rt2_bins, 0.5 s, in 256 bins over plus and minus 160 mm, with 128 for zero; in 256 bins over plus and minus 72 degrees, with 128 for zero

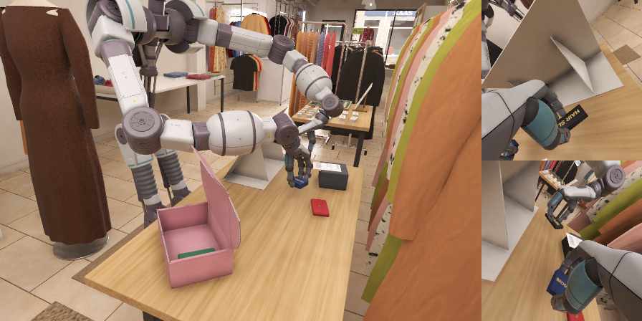R 706 30 79, 14 -2 -99, 17 99 0, 51, tips 22 22 153, 30 94 154, 6 93 155. L 626 283 86, 11 -18 -98, 87 50 0, 28, tips 22 -34 153, 29 -83 154, 5 -83 155. Base. Camera 1049 -983 581, -47 79 -38, 85 52 4

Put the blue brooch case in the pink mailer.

0 128 127 129 128 128 128 178 128 128 128 128 128 128 128 128 128 128 128 129 128 128 128 225 127 129 128 128 127 128 129 127 128 128 128 128
